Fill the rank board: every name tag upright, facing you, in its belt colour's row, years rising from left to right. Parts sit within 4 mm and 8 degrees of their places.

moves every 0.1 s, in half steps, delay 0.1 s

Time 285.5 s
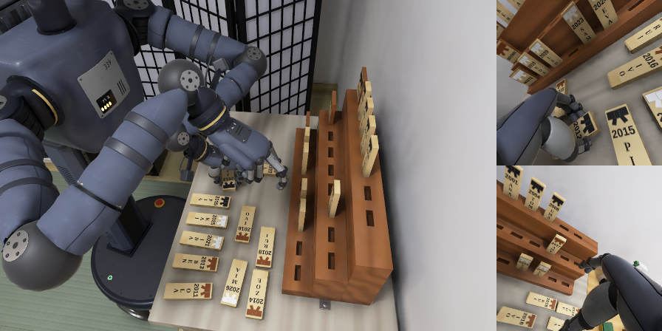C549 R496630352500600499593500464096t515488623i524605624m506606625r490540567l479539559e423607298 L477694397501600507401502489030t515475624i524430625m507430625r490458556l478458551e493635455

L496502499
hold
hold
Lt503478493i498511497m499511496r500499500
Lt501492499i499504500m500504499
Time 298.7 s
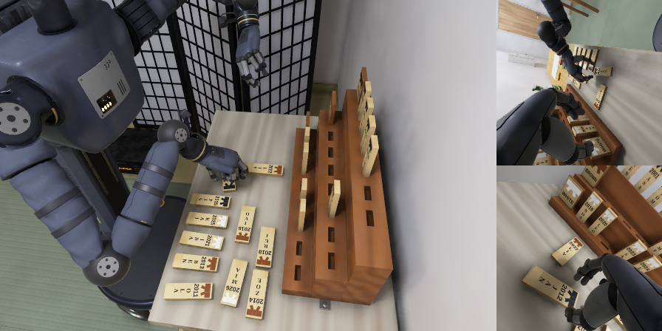C549 R477687396502600501599498511044t515517624i524576625m506576625r490540566l478539560e415669324 L502649458548584476545500589044t515483624i524424625m507424625r491460566l479461559e440616549

R498508500502500500500
R498512498
R498514498
R498514498
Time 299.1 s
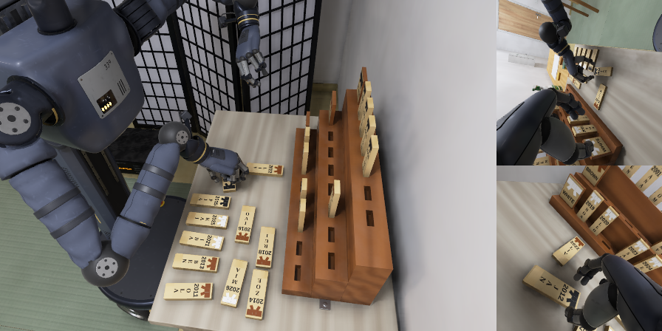C549 R477689396501600502599499511044t515517624i524576625m506576625r490540566l478539560e414669323 L502649458548584476545500589044t515483624i524424625m507424625r491460566l479461559e440616549

R498512498
R498512498500498500500
R496512499
R496512499
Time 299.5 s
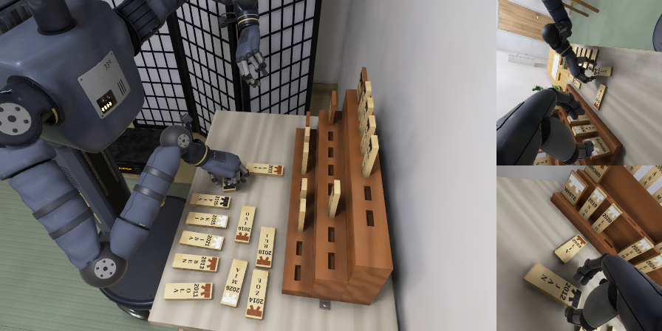C549 R477691396501600502599499512044t515517624i524576625m506576625r490540566l478539560e413670323 L502649458548584476545500589044t515483624i524424625m507424625r491460566l479461559e440616549

R498512500
R498514500e511496508
R496514499e511496508
R496510497
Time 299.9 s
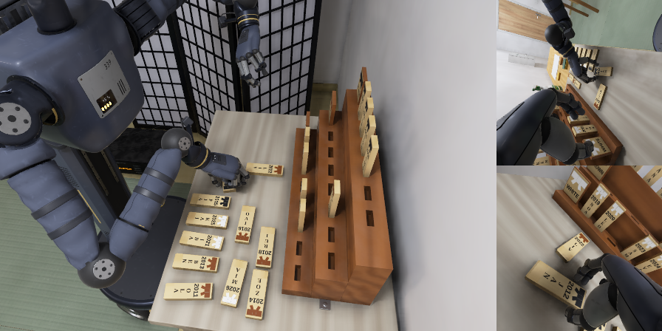C549 R477694396501600502599499512044t515517624i524576625m506576625r490540566l478539560e412670323 L502649458548584476545500589044t515483624i524424625m507424625r491460566l479461559e440615549

R498508498
R498506498
R496508499
R496508499
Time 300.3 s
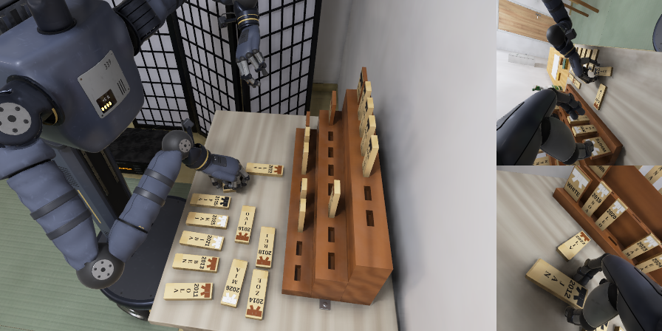C549 R477695396501600502599499512044t515517624i524576625m506576625r490540566l478539560e412670323 L502649458548584476545500589044t515483624i524424625m507424625r491460566l479461559e440616549

R496500499
R498500498
hold
hold
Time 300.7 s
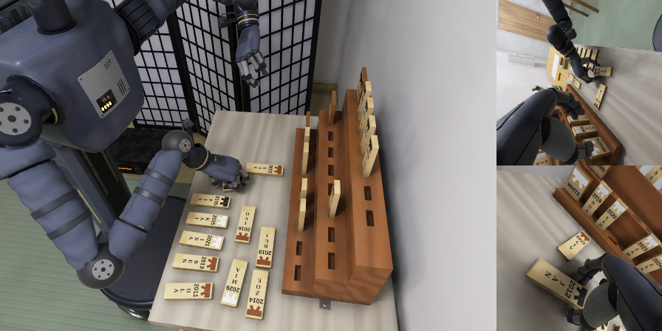C549 R477695396501600502599499512044t515517624i524576625m506576625r490540566l478539560e412670323 L502649458548584476545500589044t515483624i524424625m507424625r491460566l479461559e440616549

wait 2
R496502497500500498500t500503500i500497500m500497500
Rt500512500i500489500m500489500
Rt500505500i500495500m500495500
R496502499498502500500t500508499i500496499m500497499r500500499l501500499
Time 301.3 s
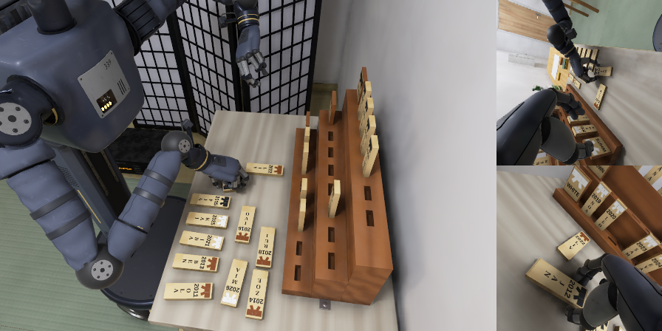C549 R477695396502600502599498512033t515522624i524570626m506571625r490540566l478539560e412670322 L502649458548584476545500589044t515483624i524424625m507424625r491460566l479461559e440616549

Rt502519495i499493497m500494497r500500497l501500497
Rt503529490i498486496m500488495
R498502498500498498500t503529490r500500497l501500497
R496492497497496495500i498484496m499486495r500500497l501500497
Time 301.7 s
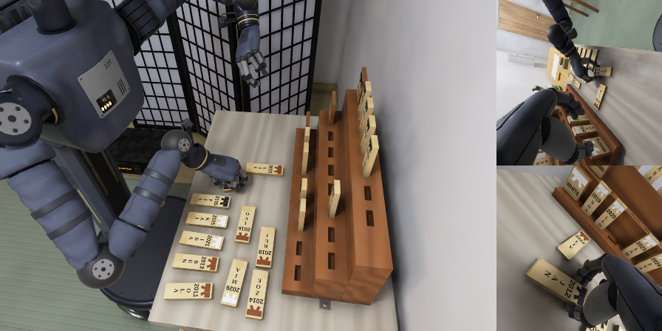C549 R477695396502600501599498511030t515525623i524570625m506571624r490540564l479539557e412670323 L502649458548584476545500589044t515483624i524424625m507424625r491460566l479461559e440616549

R496480497493494493500
R503462496486488486500r500500497l500500498
R509448493480484481500r500500497l500500498
R516436486479482479500
